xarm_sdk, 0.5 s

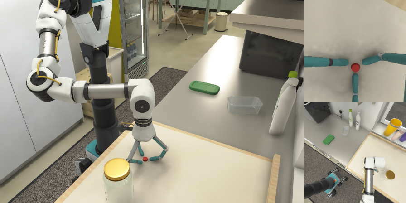R 584 -329 -6, 0 0 -100, 0 100 0, 34, tips 0 -23 166, 21 12 167, -21 12 167. Base. Camera 992 -834 698, -50 68 -54, 81 59 -1
arm.set_servo_cartesian([584.2, -328.9, -5.7, -179.8, 0.2, 180.0])
arm.set_gripper_position(167)
arm.move_thumb(0.0, -22.8, 166.2)
arm.move_index(20.7, 12.1, 166.9)
arm.move_middle(-20.7, 12.1, 167.0)
base.move(0.0, 0.0, 0.0)

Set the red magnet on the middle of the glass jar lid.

arm.set_servo_cartesian([583.7, -328.0, -11.7, -180.0, -0.1, 180.1])
arm.set_gripper_position(127)
arm.move_thumb(0.0, -19.9, 168.2)
arm.move_index(16.7, 10.1, 167.9)
arm.move_middle(-16.8, 10.1, 168.0)
base.move(-0.1, 0.0, 0.0)
